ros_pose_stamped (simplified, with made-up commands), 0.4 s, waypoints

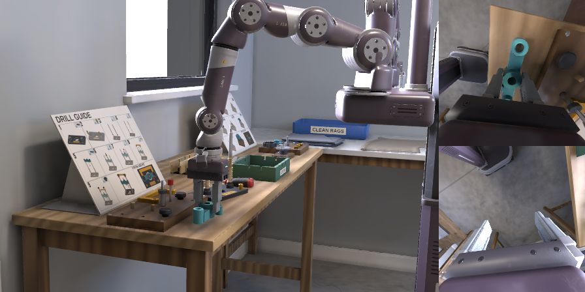R 51 -461 306, 0 0 -100, 96 -27 0, 94. L 418 370 46, 0 0 -100, 100 0 0, 38. Base. Camera -83 1644 407, 34 -93 -15, -94 -35 2
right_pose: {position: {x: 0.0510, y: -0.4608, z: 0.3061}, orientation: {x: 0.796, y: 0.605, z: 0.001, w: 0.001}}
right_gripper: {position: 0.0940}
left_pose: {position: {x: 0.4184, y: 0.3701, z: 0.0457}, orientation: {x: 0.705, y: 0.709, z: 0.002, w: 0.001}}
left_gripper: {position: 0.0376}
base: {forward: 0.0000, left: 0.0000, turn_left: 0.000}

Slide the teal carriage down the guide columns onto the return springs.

right_pose: {position: {x: 0.0512, y: -0.4613, z: 0.3058}, orientation: {x: 0.796, y: 0.605, z: 0.002, w: 0.000}}
left_pose: {position: {x: 0.4559, y: 0.2660, z: 0.1542}, orientation: {x: 0.747, y: 0.665, z: 0.005, w: -0.002}}
left_gripper: {position: 0.0273}
